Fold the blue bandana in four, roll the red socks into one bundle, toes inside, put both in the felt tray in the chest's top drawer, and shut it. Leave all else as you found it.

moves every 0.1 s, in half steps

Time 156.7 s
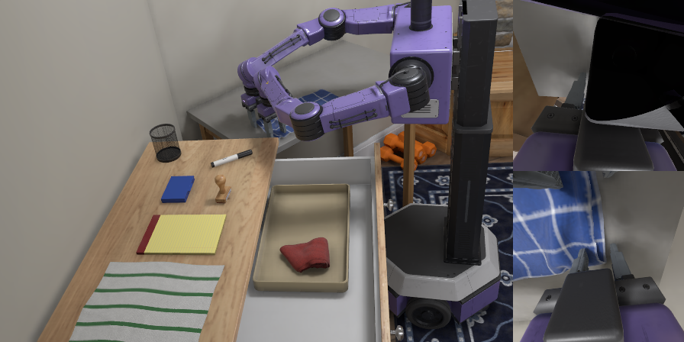C534 R468752688501600504416503446043e548678723 L483752664503600504584495554045e515692588

R545538478 L507524505
R547526480499488496488 L511512506500500502488
R550524484 L514508510
R549524488501490496484 L518508511500500498483
R545522490 L516508511
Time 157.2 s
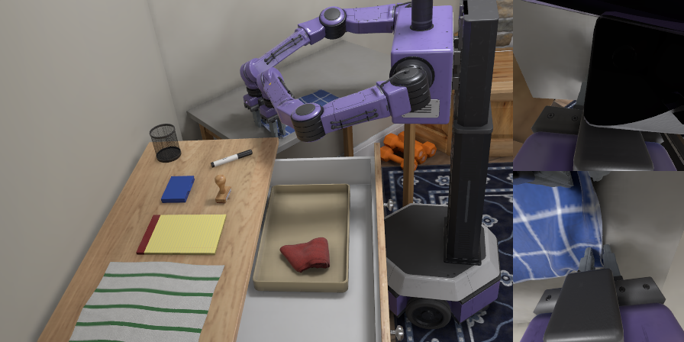C534 R469753689500600504416502445021e548678725 L484753665502600504584496554022e515693588

R541522493501492496490 L514510510500500498490
R542522495e493532459 L516510511
R540522495499492496494 L514510512500500500494
R537522494501492496494 L514508510500500500494
R533520490 L509508507500500500495
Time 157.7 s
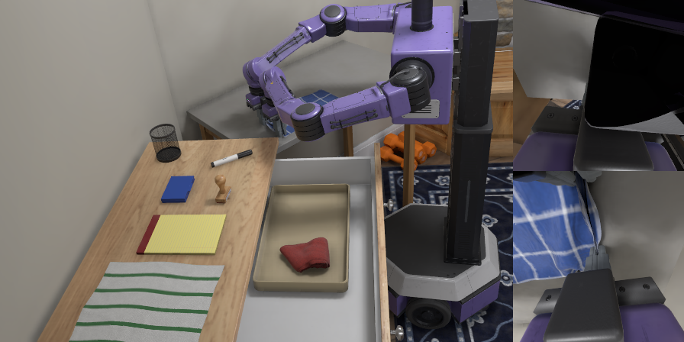C534 R471753690500600504416502446004e549677729 L487753666502600504584496554009e515693589

L505508505500500500495
L503508504500500500495
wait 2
R529518489 L503506504
R529516489 L503504504
R529514489 L503502504
R529512489 L503500504
